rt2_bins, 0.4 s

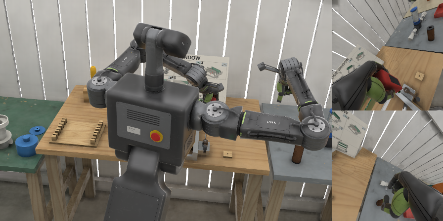R 420 -394 301, 1 1 -100, 100 -1 1, 10, tips 18 29 106, 18 65 108, 6 43 74, -10 40 66, -21 39 60. L 351 -120 225, 0 0 -100, -96 26 0, 36, tips 15 -21 124, 21 -72 125, 3 -72 125, -12 -67 122, -27 -69 109. Base. Camera -1128 -482 1134, 80 30 -52, 37 -93 3

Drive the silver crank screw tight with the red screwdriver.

0 128 128 128 128 128 128 231 128 128 128 128 128 128 128 128 128 128 128 128 128 128 128 128 128 128 129 129 126 199 127 128 128 128 128 128 128 127 128 128 129 128 128 128 128 128 128 128
